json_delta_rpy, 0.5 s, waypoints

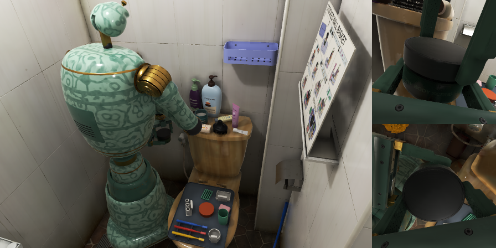R 277 -41 271, 1 -2 -100, 84 -55 2, 86. L 279 -42 234, 46 -89 0, -89 -46 0, 82. Base. Camera -608 -885 1228, 64 49 -60, 56 -83 -7

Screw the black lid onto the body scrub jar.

{"right": {"position": {"x": -0.5, "y": -0.6, "z": -2.3}, "rotation": {"roll": 0.4, "pitch": -0.9, "yaw": -28.4}, "grip": 0.69}, "left": {"position": {"x": -0.1, "y": -0.2, "z": 1.0}, "rotation": {"roll": 0.0, "pitch": -0.1, "yaw": 0.0}, "grip": 0.65}}
